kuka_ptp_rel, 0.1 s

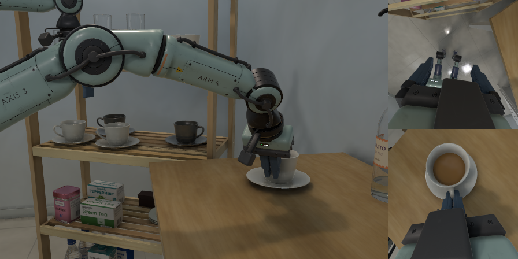R joints 26 35 -15 54 30 52 -63, 487 -516 52, 53 9 -84, 17 -99 0, 7. L joints -37 28 1 68 -23 88 38, 364 -10 205, 0 0 -100, 0 -100 0, 94. Torso joints 180. Camera -254 -827 320, 80 56 -22, 58 -82 0

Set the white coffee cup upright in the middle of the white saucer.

R: GRIP(0.0)
